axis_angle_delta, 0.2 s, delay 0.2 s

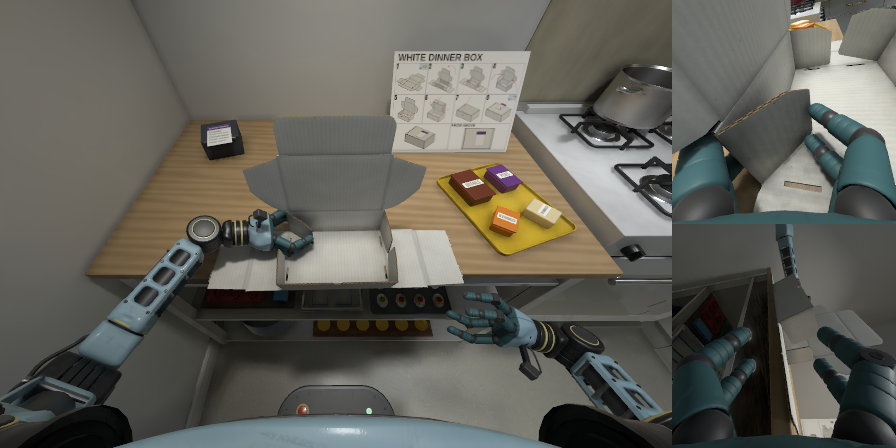R 293 -267 848, 27 96 7, 14 -11 98, 63, tips 19 -40 131, 19 40 131, -19 40 131, -19 -40 131. L 493 79 876, 27 -92 -29, -95 -21 -21, 46, tips 19 31 131, 19 -31 131, -19 -31 131, -19 30 131. Base. Head 0 52. Camera 124 -1 1374, 62 0 -79, 0 -100 0

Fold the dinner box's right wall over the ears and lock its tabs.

right position: 3.7 0.8 -6.4; rotation: 0.32 0.51 -0.80 10.9; thumb: 0.0 0.0 0.0; index: 0.0 0.0 0.0; middle: 0.0 0.0 0.0; ring: 0.0 0.0 0.0
left position: 0.1 -0.1 -0.5; rotation: 0.60 -0.78 0.14 0.5; gripper: 4.2; thumb: 0.0 0.0 0.0; index: 0.0 0.4 -0.1; middle: 0.0 0.0 0.1; ring: 0.0 0.1 0.0
base: 0.0 0.0 0.0
